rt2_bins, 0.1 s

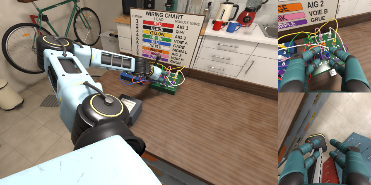R 397 -285 195, 0 0 -100, -23 -97 0, 25, tips 19 -20 131, 19 20 131, -19 20 131, -19 -20 131. L 445 576 100, 76 27 -60, 33 -94 -1, 20, tips 18 18 131, 19 -18 131, -19 -19 131, -19 20 131. Base. Head 66 44. Camera 86 76 533, 29 66 -69, 92 -40 0

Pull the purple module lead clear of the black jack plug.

0 128 128 128 128 128 128 199 128 128 128 128 128 128 128 128 128 128 128 128 125 128 132 128 128 128 208 128 128 128 128 128 128 128 128 128 128 128 128 128 128 128 128 128
